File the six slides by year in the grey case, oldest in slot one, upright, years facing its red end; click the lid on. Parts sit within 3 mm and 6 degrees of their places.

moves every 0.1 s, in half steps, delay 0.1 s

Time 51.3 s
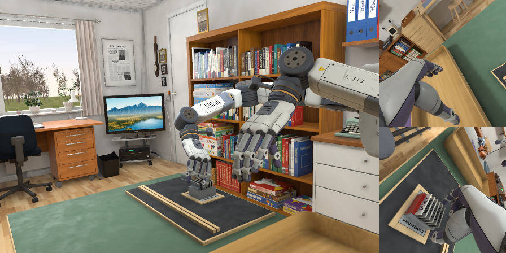C508 R503577485477596485556501417045t515505624i515588625m506543572r490540563l478539558e561511556 L534542399500600500582500557096t515512623i521394624m504394625r487393622l472396602e616521362

R500468500500502500500r500500502l500500501e507490504
R500456516500516500500l500500501
R499462543500538500500
R499478568498560499500
R497490579498570499500
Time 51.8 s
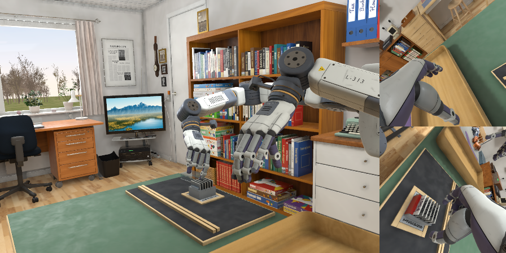C508 R503570490475596489542501409045t515506625i515588625m506543574r490540566l479539559e565511561 L534542398500600500582500557096t515512623i521394624m504394625r487393622l472396602e616521362

R496498580498574499500
R494500579501574498500
R494500579501576498500e572532540
R494500579500574500500e565528532
R494500581498576499500e562522528
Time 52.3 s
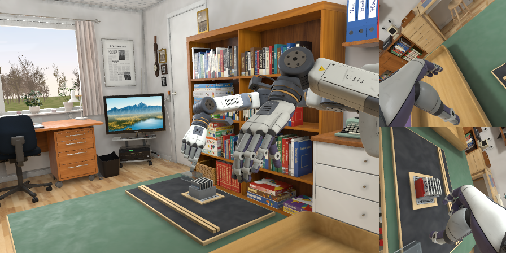C508 R502570511474596506480501402045t515506625i515588625m506543574r490540566l479539559e584518574 L534542398500600500582500557096t515512623i521394624m504394625r487393622l472396602e616521362

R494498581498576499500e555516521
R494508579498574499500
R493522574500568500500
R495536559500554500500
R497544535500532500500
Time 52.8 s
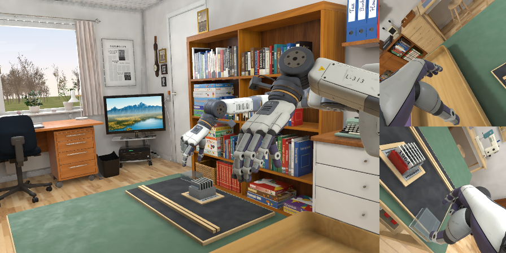C508 R501572531482597519427500432045t515506625i515588625m506543574r490540566l479539559e597522579 L534542399500600500582500557096t515512623i521394624m504394625r487393622l472396602e616521362

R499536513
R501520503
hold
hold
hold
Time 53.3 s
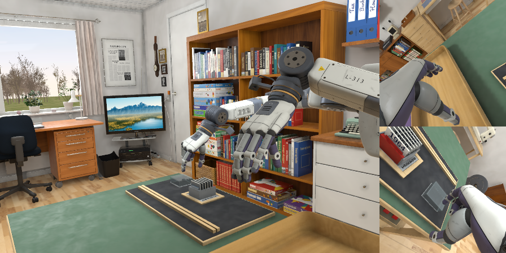C508 R501578534484597520421500438045t515506625i515588625m506543574r490540566l479539559e598521580 L534542399500600500582500557096t515512623i521394624m504394625r487393622l472396602e616521362

R489498487500504500500
R474498472500508500500
R461496455501512498500
R451496448501514498500
R457500453502512501500
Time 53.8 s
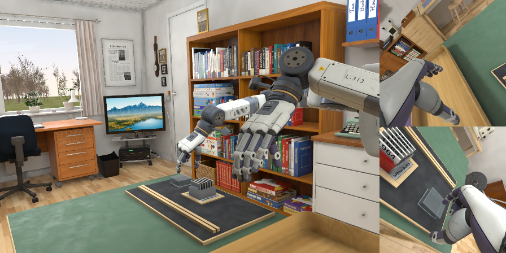C508 R496577528486597521418500443045t515506625i515588625m506543574r490540566l479539559e592520577 L534542399500600500582500557096t515512623i521394624m504394625r487393622l472396602e616521362

R470504467502508501500
R486504483500504500500
R496502495
hold
hold
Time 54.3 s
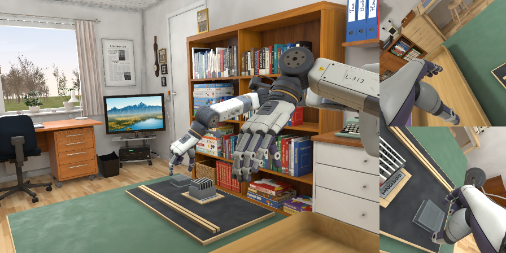C508 R490578522487597522415500448045t515506625i515588625m506543574r490540566l479539559e582517573 L534542399500600500582500557096t515512623i521394624m504394625r487393622l472396602e616521363

hold
R500514500
R500530500
R498538499
R499536497
R501522498
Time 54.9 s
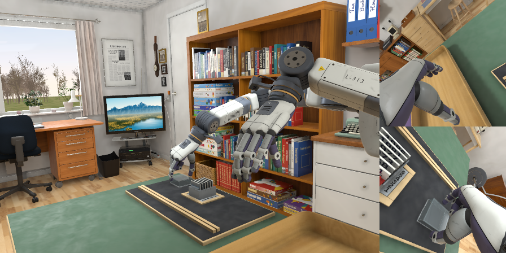C508 R490584522487597522415500447045t515506625i515588625m506543574r490540566l479539559e580516572 L534542399500600500582500557096t515512623i521394624m504394625r487393622l472396602e616521362

R500508500
R500500500
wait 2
Rt500504500i500495500
hold
Rt500504500i500495500
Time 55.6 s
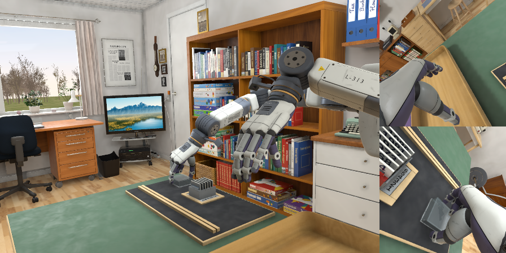C508 R490585522487597522415500447044t515507625i515587625m506543574r490540566l479539559e580516572 L534542399500600500582500557096t515512623i521394624m504394625r487393622l472396602e616521362

Rt500503500i500495500
Rt500503500i500495500
Rt500503500i500495500
Ri500497500
Rt501509499i501492499m500500498r500501498l500500498
Rt501514499i501487499m500500497r500500497l501500497
Ri501486499m500500497
R500488500t500515498i501484498m500500497r500500497l501501497
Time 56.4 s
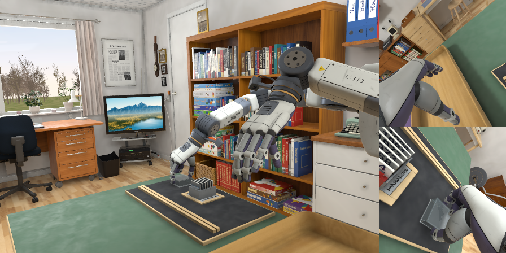C508 R490585522487597522415500447035t515512624i515580625m506544572r490541564l479539558e580516572 L534542399500600500582500557096t515512623i521394624m504394625r487393622l472396602e616521362

R500468500m500500497r500500497e511512504
R502444492499508502500t500516498m500500497l500500498e509510505
R509426480499524502500m500500497r500500497l500500498
R518428464500544500500
R523450451501560498500m500500497r500501497l500501498
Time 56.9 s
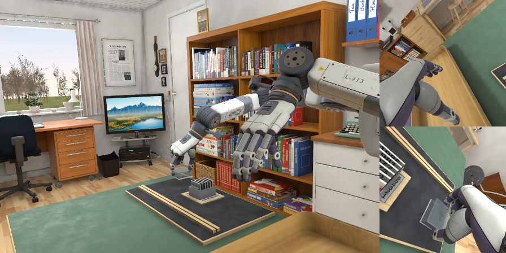C508 R491576520488597522412499453035t515512624i515579625m506544567r490540560l479540554e582517573 L534542399500600500582500557096t515512623i521394624m504394625r487393622l472396602e616521362

R525474443501570498500
R526490441500574500500
R527498444502576501500m500501498r499501499l500501499
R527500444502576501500
R528500442501574498500
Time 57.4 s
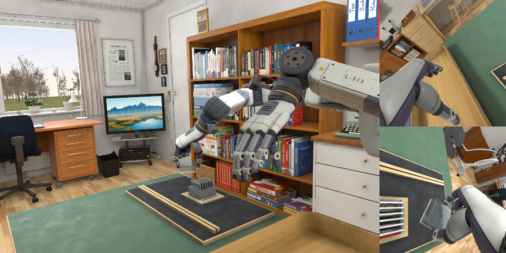C508 R498569507502597525400499509035t515512624i515579625m506544564r490541557l478541552e567512563 L534542399500600500582500557096t515512623i521394624m504394625r487393622l472396602e616521363

R528500442501574498500m500501499r500501499e428468412
R527502444501574498500
R526500446500574500500
R525504452498566499500
R519508462501550498500
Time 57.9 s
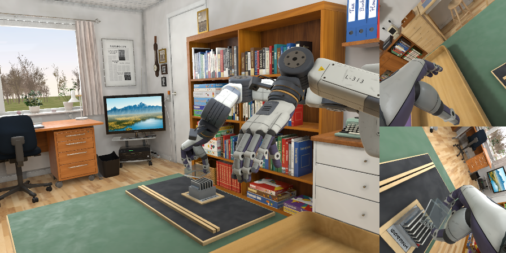C508 R505569493516597519425500566035t515512624i515579625m506545562r490542556l478542551e551506542 L534542399500600500582500557096t515512623i521394624m504394625r487393622l472396602e616521363

R513510477501530498500
R506506490500514500500
hold
hold
hold
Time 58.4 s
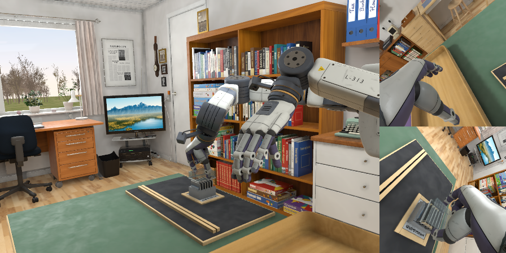C508 R508570488521597514444500583035t515512624i515579625m506545562r490542556l478542551e546506534 L534542399500600500582500557096t515512623i521394624m504394625r487393622l472396602e616521363

hold
R497504501
R497510501
R497512501
R497512501
R500512500
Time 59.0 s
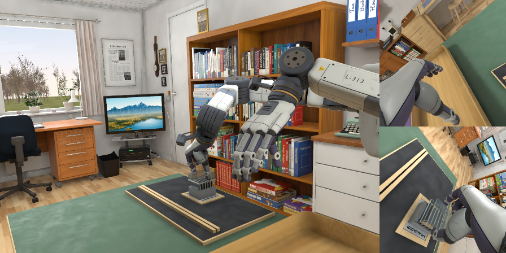C508 R507572488521597514444500583035t515512624i515579625m506545562r490542556l478542551e546507533 L534542399500600500582500557096t515512623i521394624m504394625r487393622l472396602e616521362

R500512500
R500512500
R500512500
R500512500
R500512500e499496497
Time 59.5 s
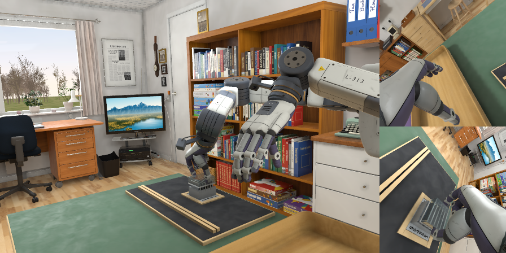C508 R508575488521597514444500583035t515512624i515579625m506545562r490542556l478542551e546508533 L534542399500600500582500557096t515512623i521394624m504394625r487393622l472396602e616521362

R500512500
R500512500
R500510500
R500500500
Rt502515499r500501499
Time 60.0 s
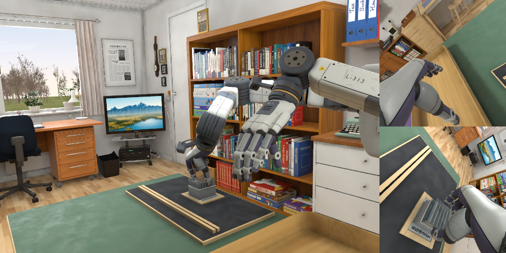C508 R507577488520597514444500583035t514512624i515579625m506545562r490542556l478542551e546507532 L534542399500600500582500557096t515512623i521394624m504394625r487393622l472396602e616521363

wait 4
Rt501514499i501487499
Rt501506500i501495500
Rt500499500i500501500
Rt500497500i500503500
Rt500495500i500504500
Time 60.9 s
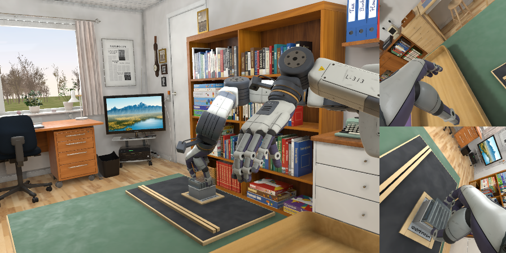C508 R507577488521597514444500583038t515510624i515581626m506545562r490543556l478542551e546507532 L534542399500600500582500557096t515512623i521394624m504394625r487393622l472396602e616521363

Rt500495500i500506500m500499504r500498504l500499502
Rt500498500m500498507l501498505
Ri500502500m500498507r500498507l500499504
R500498500m500499507
R500484500m500500505r500500504l500500502
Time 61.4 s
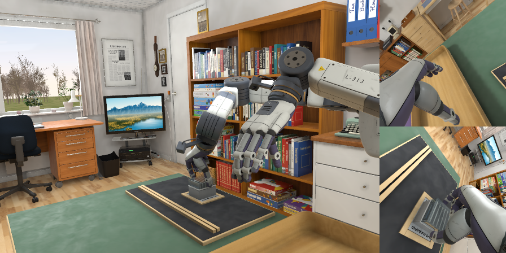C508 R507577488521597514444500583043t515506624i515587626m506543570r490541562l478540555e546507532 L534542399500600500582500557096t515512623i521394624m504394625r487393622l472396602e616521363

R499466502r500500502
R488462516t500501500r500500502
R478474536m500500501r500500502l500500502
R473494544
R477508537
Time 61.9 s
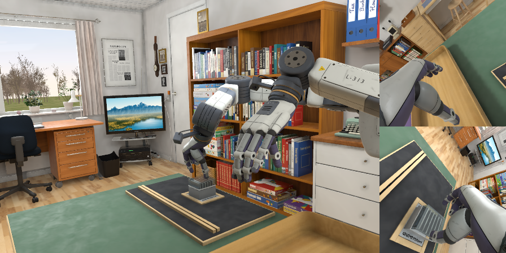C508 R504571493521597514444500583043t515507624i515586626m506543574r490541566l478540558e548506537 L534542399500600500582500557096t515512623i521394624m504394625r487393622l472396602e616521362

R486516522
R493518508
R499520502l501499501
R502526501t502501500
R501530503503500499500
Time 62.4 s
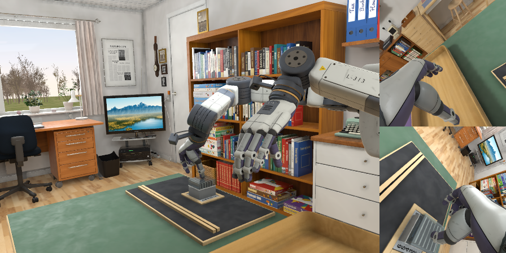C508 R502573496520597513444501583043t512507624i515586626m506543574r490541566l479539559e548507538 L534542398500600500582500557096t515512623i521394624m504394625r487393622l472396602e616521362

R501536503
R503536504t505501501
Rt507501502
Rt509501502
Rt510501502
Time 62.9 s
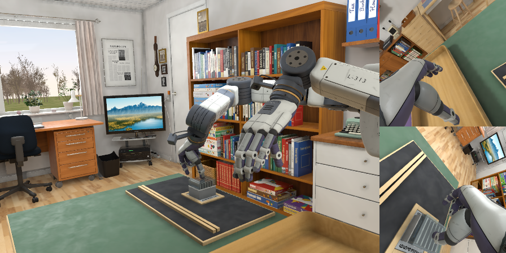C508 R502573495522597511444503583043t510507624i515586626m506543574r490541566l479539560e548508538 L535542398500600500582500557096t515512623i521394624m504394625r487393622l472396602e616521363

Rt511501501
R505526503t511489501i500511500
R505506503t511481499i501516499e499494497
R506480501508496502500t512478497i501515498e502486501
R509444496506492506500t511477494i500509498e508480511
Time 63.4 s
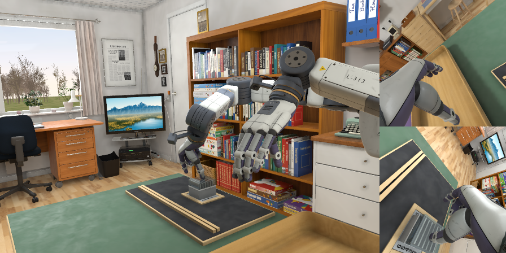C508 R502573496522597512444503583059t517497625i515599625m506543574r490541566l479539560e549507538 L534542399500600500582500557096t515512623i521394624m504394625r487393622l472396602e616521363

R515414494501486510500t500491498e516476525
R525420496496476511500t494500501
R529442498492468509500t493505502
R529462498491466509500t495505502
R528468495491464509500
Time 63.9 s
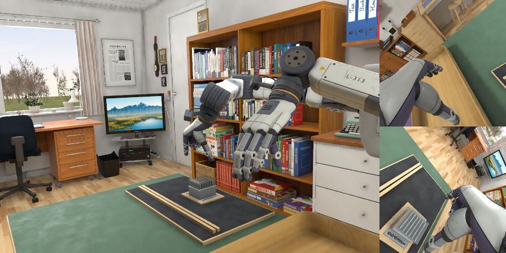C508 R507557495513598513430500571073t517486622i515605624m506543574r490541566l479539560e553504545 L534542399500600500582500557096t515512623i521394624m504394625r487393622l472396602e616521362

R531474494489464508500
R531476494489464508500
R531478497487466507500
R530480496487466507500
R525482496488468505500
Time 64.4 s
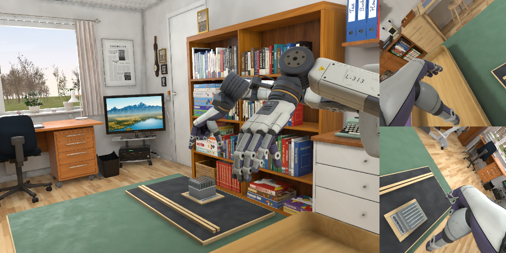C508 R514550494502600505410500544071t515488623i515605624m506543574r490541566l479539560e564508559 L534542399500600500582500557096t515512623i521394624m504394625r487393622l472396602e616521362

R520486497491476504500
R510492499495488502500
hold
hold
R500500500
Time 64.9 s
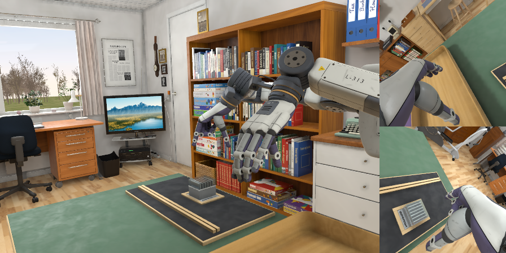C508 R517548493500600501406500534071t515488623i515605624m506543574r490541566l479539560e568510563 L534542399500600500582500557096t515512623i521394624m504394625r487393622l472396602e616521363

hold
hold
hold
hold
hold
